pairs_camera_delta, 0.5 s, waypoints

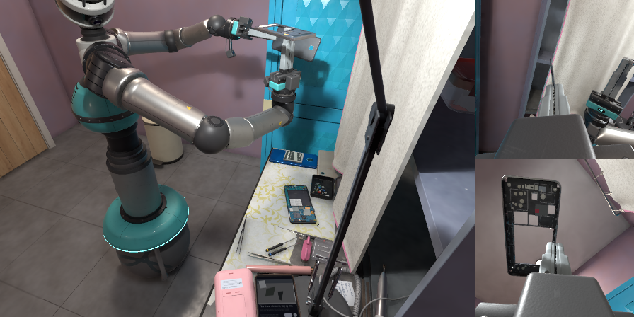R 129 -312 663, -1 -80 -60, 85 -33 42, 1. L 117 -386 852, 83 37 -41, -50 18 -85, 1. Camera 1246, -1 -80 -60

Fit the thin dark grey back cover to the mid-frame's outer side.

R: position x=+0 y=+0 z=+0 grip=-1 | L: position x=-29 y=-64 z=-105 rotation rx=-30.1 ry=-3.3 rz=+20.1 grip=-1
